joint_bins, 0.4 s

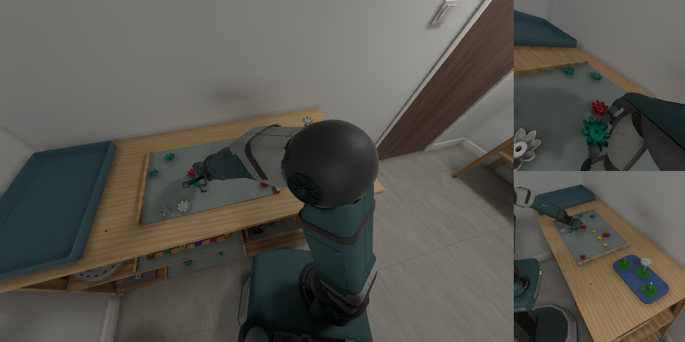R joints -53 19 118 3 25, 366 450 35, -15 23 -96, 84 55 0, 25, tips 16 19 106, 17 75 107, 6 44 63. Torso joints 492. Camera 14 181 615, 60 6 -80, 10 -99 0

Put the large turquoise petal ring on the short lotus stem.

131 122 129 133 128 28 128 128 128 128 128 128 128 128 128 128
